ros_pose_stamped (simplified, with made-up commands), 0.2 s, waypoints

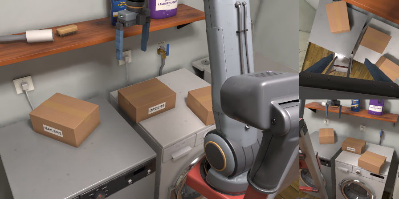R 535 -177 1306, 3 7 -100, -1 -100 -7, 128. Camera -147 538 1774, 52 -63 -58, -76 -65 3
pose: {position: {x: 0.5346, y: -0.1770, z: 1.3059}, orientation: {x: -0.999, y: 0.007, z: -0.015, w: 0.036}}
gripper: {position: 0.1280}

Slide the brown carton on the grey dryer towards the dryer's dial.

pose: {position: {x: 0.5368, y: -0.1490, z: 1.2715}, orientation: {x: -0.993, y: 0.025, z: -0.047, w: 0.106}}
gripper: {position: 0.0880}
